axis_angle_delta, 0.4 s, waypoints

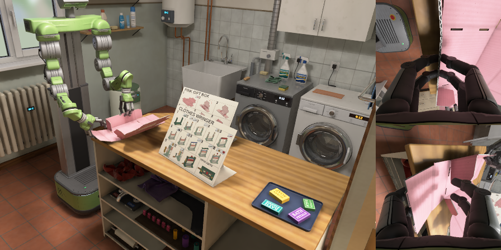R 528 -195 912, 2 68 -73, 3 73 68, 53, tips 19 -35 147, 18 34 147, -18 34 147, -18 -36 146. L 479 57 923, 13 -16 -98, 99 -4 14, 0, tips 19 9 144, 18 -4 142, -18 -5 142, -18 7 142. Base. Camera 1943 -1141 1739, -56 71 -43, 78 63 4

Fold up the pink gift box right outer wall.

right position: 2.5 5.4 1.7; rotation: -1.00 0.04 0.00 12.3; gripper: 5.3; thumb: 0.0 0.0 0.0; index: 0.0 0.0 0.0; middle: 0.0 0.0 0.0; ring: 0.0 0.2 0.0
left position: -0.3 0.1 -2.5; rotation: -0.09 -0.14 -0.99 0.1; thumb: 0.0 -2.0 -1.1; index: 0.0 3.1 -2.3; middle: 0.0 3.1 -2.1; ring: 0.0 -3.4 -2.5
